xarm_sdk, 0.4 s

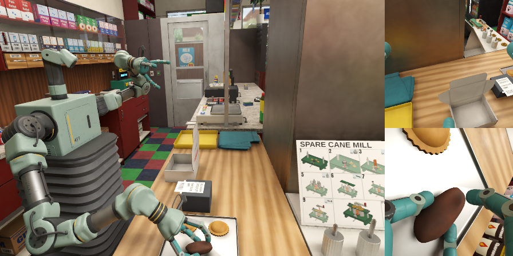R 665 -289 28, 74 7 -67, 40 -84 37, 47, tips 0 -29 146, 28 16 147, -28 18 146. L 375 307 509, 94 -17 -29, -3 -91 42, 142, tips 0 82 147, 71 -41 147, -71 -41 147. Base. Camera 770 -838 582, -19 93 -30, 98 19 -4
right.set_servo_cartesian([664.6, -289.4, 27.7, 151.3, -40.4, 45.2])
right.set_gripper_position(281)
right.move_thumb(0.0, -29.3, 145.9)
right.move_index(27.8, 16.1, 146.5)
right.move_middle(-27.7, 18.3, 146.3)
left.set_servo_cartesian([375.3, 307.2, 508.8, 124.8, -59.2, 49.1])
left.set_gripper_position(850)
left.move_thumb(0.0, 82.0, 146.6)
left.move_index(71.1, -41.1, 146.5)
left.move_middle(-71.1, -41.0, 146.5)
base.move(0.0, 0.0, 0.0)

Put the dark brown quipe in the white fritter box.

right.set_servo_cartesian([664.3, -290.5, 24.1, 151.1, -40.0, 45.1])
right.set_gripper_position(163)
right.move_thumb(0.0, -25.2, 144.8)
right.move_index(20.8, 12.0, 144.1)
right.move_middle(-20.6, 11.7, 144.2)
left.set_servo_cartesian([375.0, 307.0, 509.0, 124.8, -59.2, 49.2])
